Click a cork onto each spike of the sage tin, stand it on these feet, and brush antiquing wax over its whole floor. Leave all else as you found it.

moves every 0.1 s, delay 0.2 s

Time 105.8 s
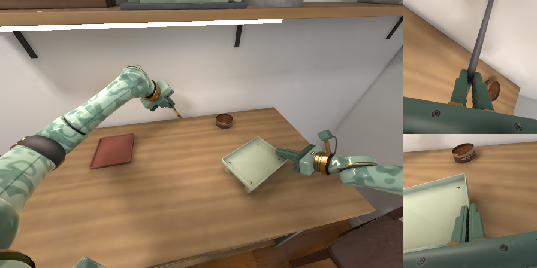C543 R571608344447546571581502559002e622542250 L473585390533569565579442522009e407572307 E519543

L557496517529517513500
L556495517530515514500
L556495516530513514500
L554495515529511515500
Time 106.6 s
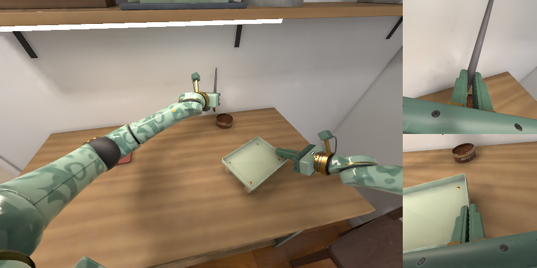C543 R571608344447546571581502559002e622541250 L518582404545523586589492455009e438578313 E519543

hold
hold
hold
hold
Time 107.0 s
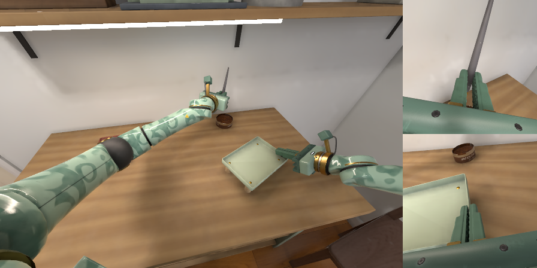C543 R571608344447546571581502559002e622542250 L523581405547517587588500453009e441578313 E519543

hold
L499500501
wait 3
L505503500
L512509501
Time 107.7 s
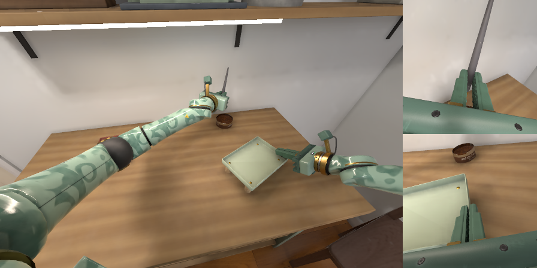C543 R571608344447546571581502559002e622541250 L523582406547517587588500453009e441578313 E519543

L517518501
L519526500
L512527499
L505524499
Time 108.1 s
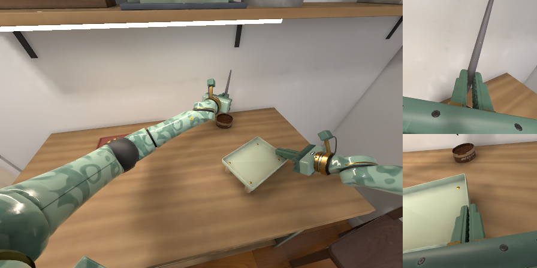C543 R571608344447546571581502559002e622541250 L527586406546517587588500453009e446579312 E519543

L500520500
L500515500
L500508499
hold
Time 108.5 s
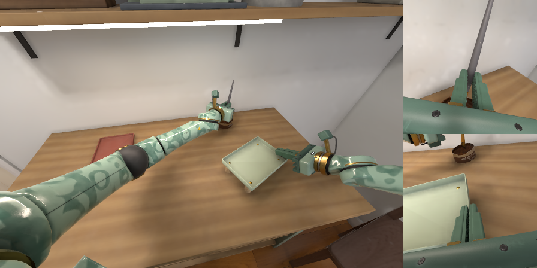C543 R571608344447546571581502559002e622542250 L530597406546517587588500453009e452583309 E519543

hold
L500499500
L500490500
L500474500
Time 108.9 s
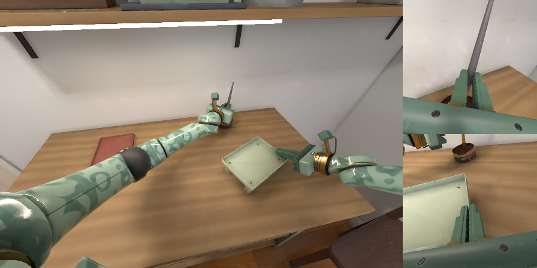C543 R571608344447546571581502559002e622542250 L530597407546516587588501453009e453584309 E519543

L501462498
L505463487500502499500e490492505
L511471474501505499500e488500500
L516483461502508499500e487509495
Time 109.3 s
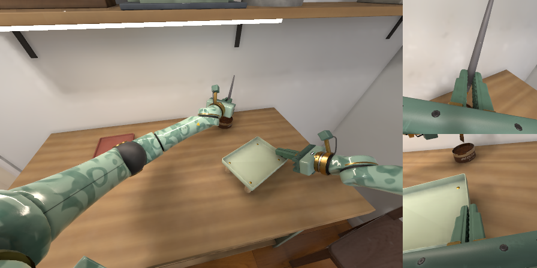C543 R571608344447546571581502559002e622541250 L530588406546517587588500453009e450580312 E519543

L519493453502509498500
L521498449502510498500
L521499448502510498500
L521499448502510498500
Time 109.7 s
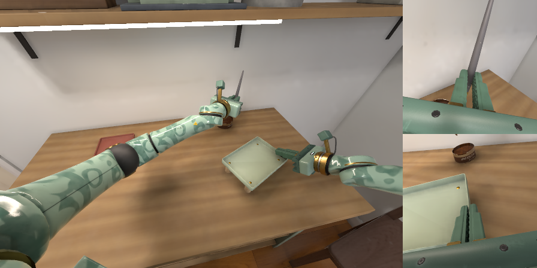C543 R571608344447546571581502559002e622542250 L538580388556514581582499443009e444585309 E519543

L521499448502510498500
L522499448502510498500
L522499448502511498500
L521499448502511498500
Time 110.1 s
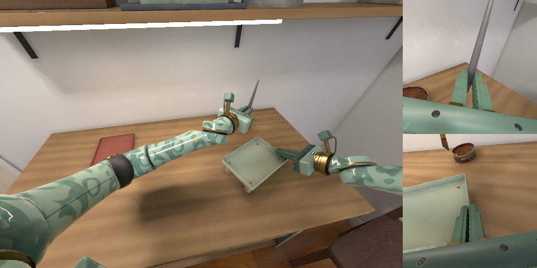C543 R571608344447546571581502559002e622542250 L547580366568511573573499432009e442590305 E519543

L520501450501510499500
L516509460501507499500
L511518473501505499500
L506523486
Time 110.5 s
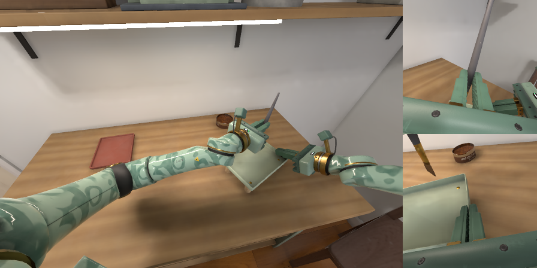C543 R571608344447546571581502559002e622542250 L555580345578508562563500422009e444595301 E519543

L502523495
L500520499500501500500
L499515500
L499508500
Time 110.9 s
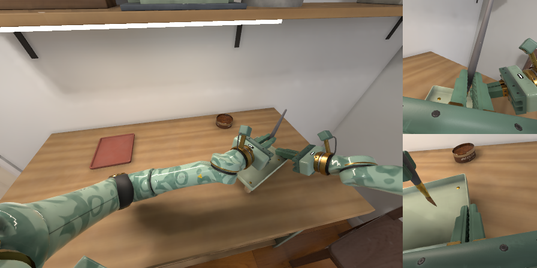C543 R571608344447546571581502559002e622542250 L558588340580507560560500420009e444598297 E519543

hold
hold
L497504498e498504496
L493504496e494505495
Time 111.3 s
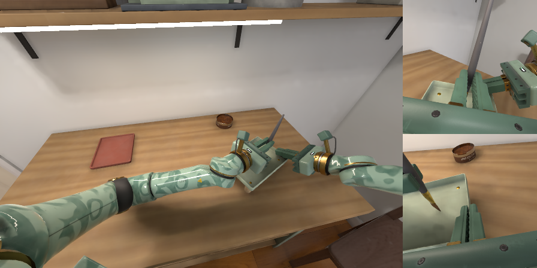C543 R571608344447546571581502559002e622542250 L557591340580506559560500420009e443600295 E519543

L488505492498500503500e489501498
L485506490496500505500e485498502
L484507489494499508500e485495506
L484509489492499511500
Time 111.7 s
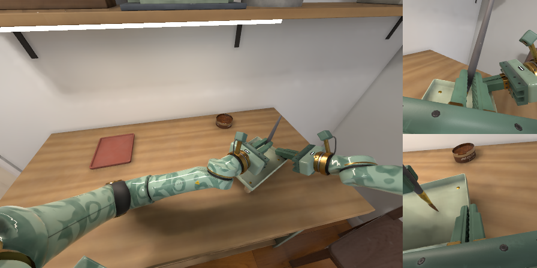C543 R571608344447546571581502559002e622542250 L554591338580507559560500420010e440601294 E519543

L485509489490500513500
L487509490489501515500
L490507493489501516500
L493505495489500515500
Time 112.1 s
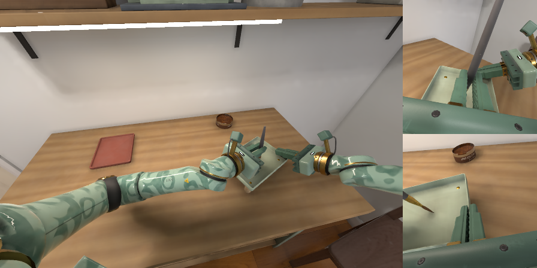C543 R571608344447546571581502559002e622542250 L549593334578520559560499420010e436598297 E519543

L496504497492500511500
L498502498496500506510
L501501500496500506505
L504500502495500508500
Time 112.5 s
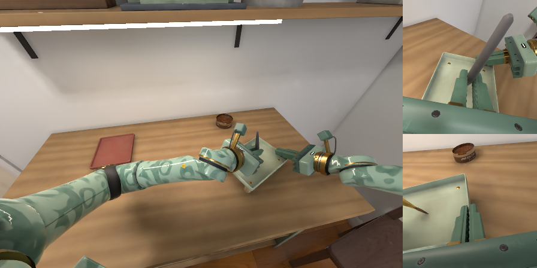C543 R571608344447546571581502559002e622542250 L546594332573540555560500420009e437593302 E519543

L508496503496500511500
L509496500499500514500
L510497496505499516500
L510498493510499516500
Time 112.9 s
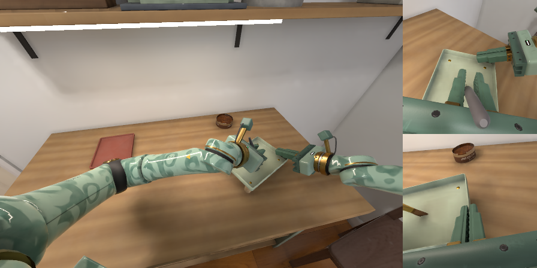C543 R571608344447546571581502559002e622542250 L548594333569550553560502420014e442590305 E519543

L509500491514500514500
L507502491515500512500
L505502493512500509500
L504501495508500506485
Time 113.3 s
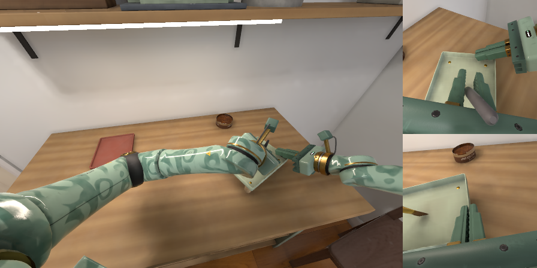C543 R571608344447546571581502559002e622542250 L552593330555556562557528423014e456586306 E519543

L502501497504500503500
hold
hold
hold
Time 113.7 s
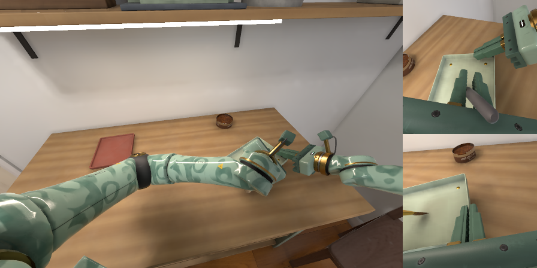C543 R571608344447546571581502559002e622542250 L554594328551554567555540427011e459586306 E519543

hold
L500499500
L500494501
L500489503498499500500
L502489510493499499500
L503492518487499498500
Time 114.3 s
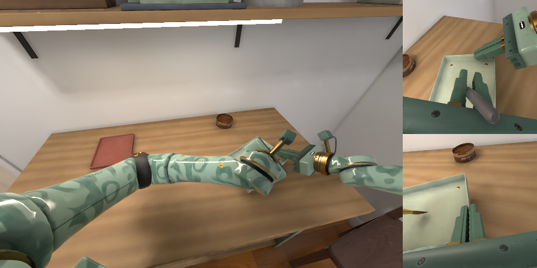C543 R571608344447546571581502559002e622542250 L554592329551554567555539426011e459585306 E519543

L504495526481498497500
L504496530478498496500
L504496528480498496500e504488506
L503497523484498497500
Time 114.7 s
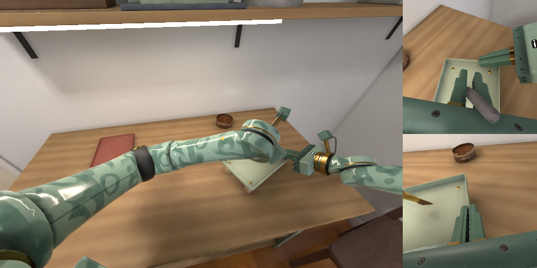C543 R571608344447546571581502559002e622542250 L555589339552567553558518421011e460580310 E519543

L503498515489499498500
L502498509493500498500
hold
hold
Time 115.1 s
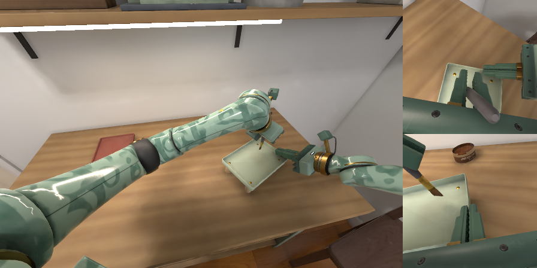C543 R571608344447546571581502559002e622542250 L556589346553574541560502420011e462577311 E519543

L500500500500499500500
L500500500
hold
hold
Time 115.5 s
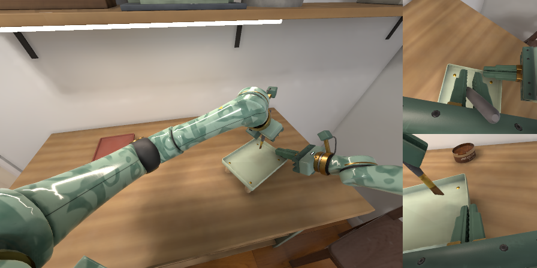C543 R571608344447546571581502559002e622542250 L557588347554574540560500420011e462577311 E519543

L499504500
L499508501
L500511501
L500510501
L500506500
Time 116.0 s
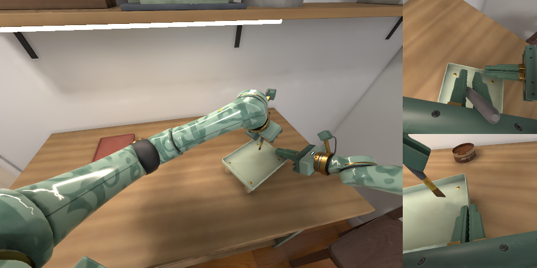C543 R571608344447546571581502559002e622542250 L556591347554574540560500420011e462578310 E519543

hold
hold
L494502524
L491502541
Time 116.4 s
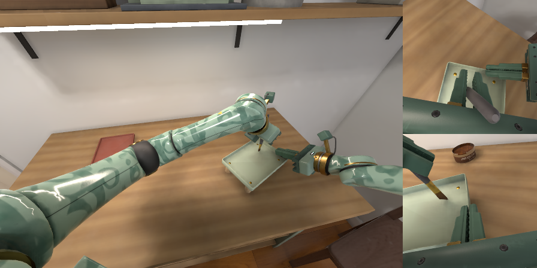C543 R571608344447546571581502559002e622542250 L557592347554574541560500420011e461578310 E519543

L503502519
L521502481
L532502458
L534502453
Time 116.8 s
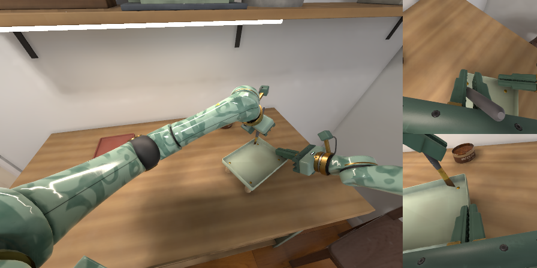C543 R572608344447546571581502559002e623542250 L558592353553574541560501420010e464576311 E519543

L533502454e530505484
L529501460
L507502490
L482502523
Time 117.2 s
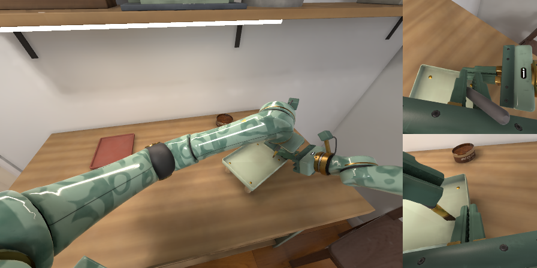C543 R572608344447546571581502559002e622542250 L571592335553574542561501420010e475577305 E519543

L467502544
L464502548500500501500
L464502548
L469502542
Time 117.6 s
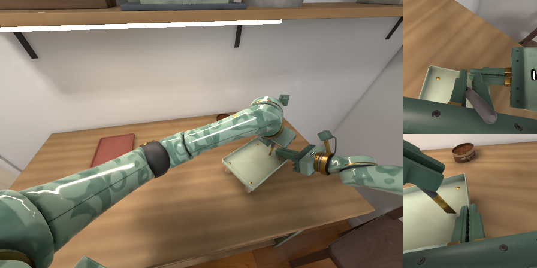C543 R572608344447546571581502559002e622542250 L564592345555574539560499420010e469577308 E519543

L491502511
L516502477e515506492
L532502456
L535502453
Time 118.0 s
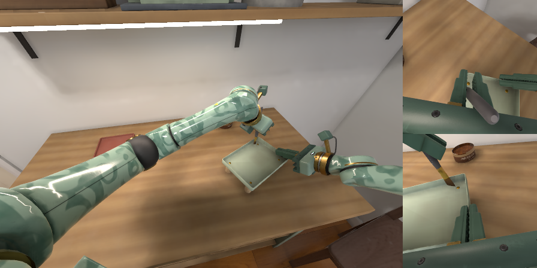C543 R572608344447546571581502559002e622542250 L556592355554574540560500420010e461575312 E519543

L534502453
L529502459
L508502489
L483502522
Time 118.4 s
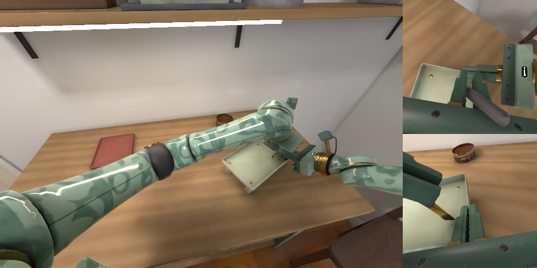C543 R572608344447546571581502559002e622542250 L569592336553574540560500420010e472577307 E519543

L467503544
L464503548
L465503547
L469503541
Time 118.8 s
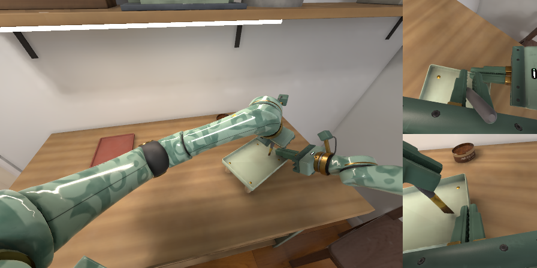C543 R572608344447546571581502559002e622542250 L563592345555574539560498420010e468577309 E519543

L491503512
L515503479e515506492
L532503457
L535503452
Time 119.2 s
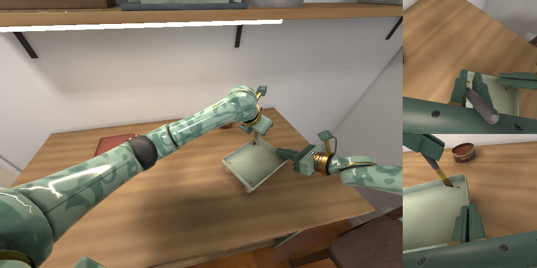C543 R572608344447546571581502559002e623542250 L555592354554574540560500420010e460576312 E519543

L535503452
L531503458
L509503486
R499501500 L485503519
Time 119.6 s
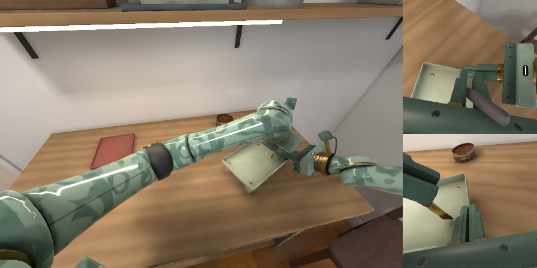C543 R572608344447546571581502559002e622542250 L570592335553574541560501420010e474577306 E519543

L470503540
L467504545
L466504545
L468504542
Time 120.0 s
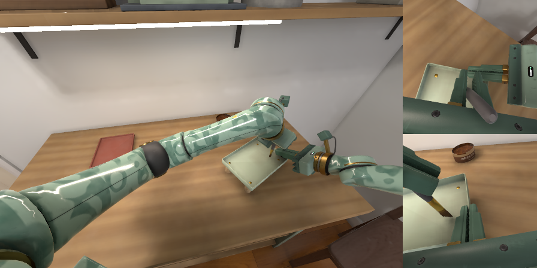C543 R571608344447546571581502559002e622542250 L562592345556574538559497419010e465577310 E519543

L479504528
L490504513
Le502502498
hold
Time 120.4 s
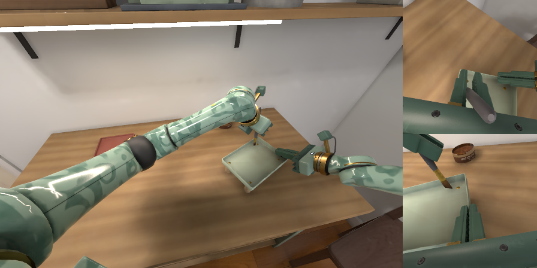C543 R571608344447546571581502559002e622542250 L554592356556574538559497420010e459576312 E519543

hold
L510502486
L523501469
L532501457
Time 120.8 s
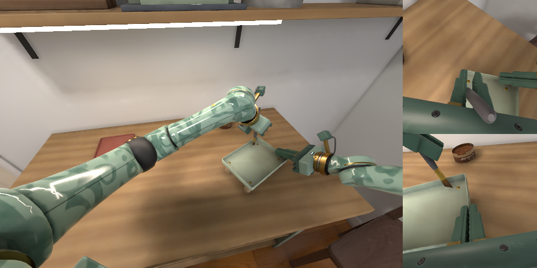C543 R572608344447546571581502559002e622542250 L554592355554574541560500420010e460577312 E519543

L533501457
L532501457
L527501462
L505501493
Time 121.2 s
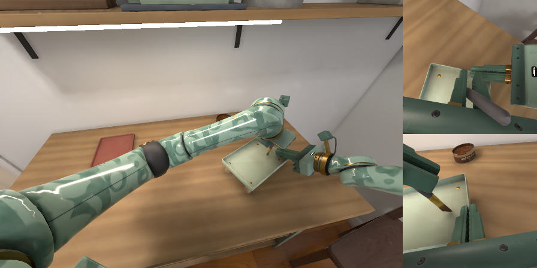C543 R572608344447546571581502559002e622542250 L568592337553574541560501420010e472577307 E519543

L481501525
L467502545e472501513
L465502547e473500512
L466502547
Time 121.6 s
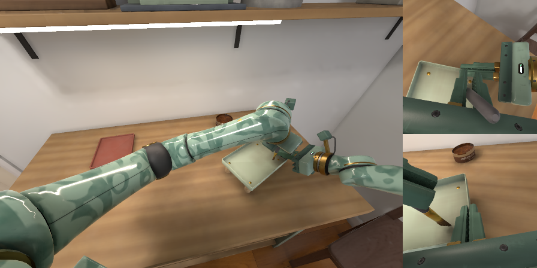C543 R572608344447546571581502559002e622542250 L564592342555574539560498420010e467577309 E519543

L469502542
L491502512
L517502477
L532502457
